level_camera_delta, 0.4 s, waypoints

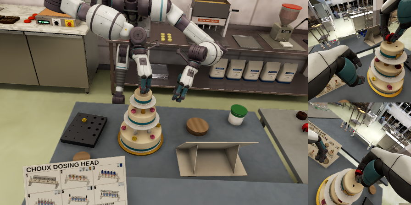R 2 646 950, 0 100 0, 19 0 -98, 9, tips 21 41 152, 30 70 154, 6 70 154. L 172 712 1008, -35 94 0, 4 1 100, 38, tips 21 -29 153, 30 -88 154, 6 -87 154. Base. Camera 1021, 5 61 79, 100 -8 0

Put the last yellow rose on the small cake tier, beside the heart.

R475479498500500500522t500491501i500512500m500512500 L500500500500500500499t500500500 B500500500
